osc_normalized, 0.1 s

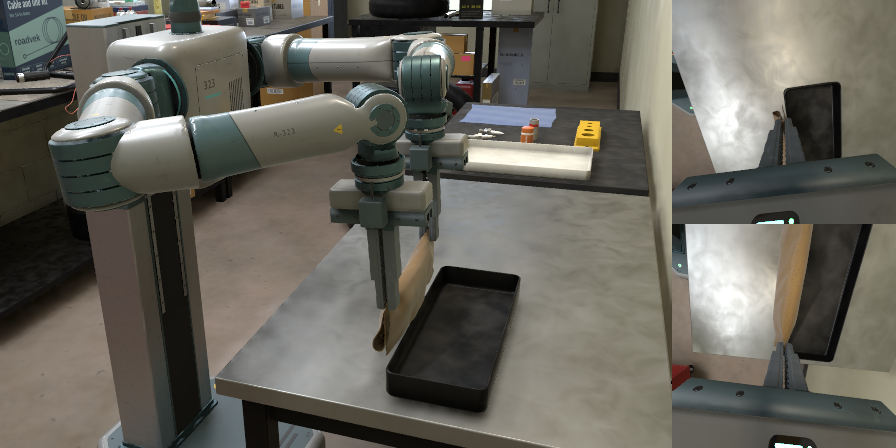R 616 -417 125, 7 1 -100, 100 3 7, 4. L 608 -170 126, 6 1 -100, 100 3 6, 6. Base. Camera 884 -1241 584, -36 86 -37, 93 38 -2

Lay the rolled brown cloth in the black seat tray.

[0.083, -0.001, -0.061, 0.002, 0.008, 0.000, 1.00, 0.074, 0.002, -0.063, 0.000, 0.000, 0.000, 0.92, 0.000, 0.000, 0.000]
